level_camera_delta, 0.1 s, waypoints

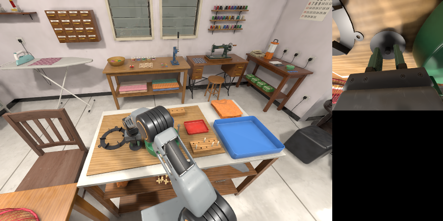R -201 697 501, -1 100 -2, 99 1 17, 30. Base. Camera 744, 0 64 76, 100 0 0

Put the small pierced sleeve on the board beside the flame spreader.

R503436501501500500492 B500500499
